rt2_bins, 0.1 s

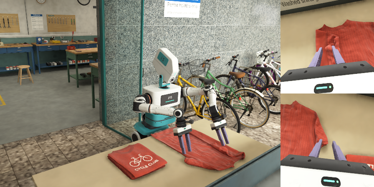R 649 -299 897, 36 1 -93, 2 -100 0, 44. L 695 63 864, 53 0 -85, -1 -100 0, 42. Base. Camera 1612 -1411 1741, -77 57 -30, 59 81 2

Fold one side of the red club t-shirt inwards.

0 129 128 128 128 128 128 167 128 128 128 128 128 128 172 128 128 128
